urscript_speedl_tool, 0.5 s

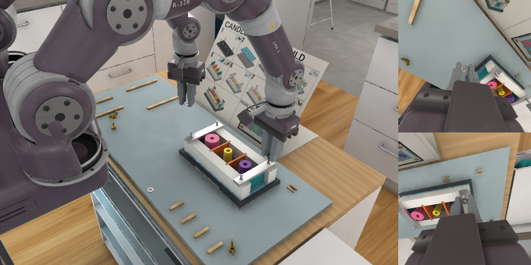R 175 569 665, 0 100 0, 60 0 -80, 17. L -37 559 889, -1 100 1, 92 1 -39, 17. Base. Camera 687, 0 61 80, 100 0 0

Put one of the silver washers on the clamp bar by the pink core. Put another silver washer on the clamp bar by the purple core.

speedl(in_tool([0.000, 0.000, 0.001, 0.00, 0.00, 0.00]), a=5) # right
rq_move(230) # right
speedl(in_tool([-0.041, 0.174, 0.001, 0.00, 0.00, 0.00]), a=5) # left
rq_move(230) # left
set_base([0.000, 0.000, 0.000])
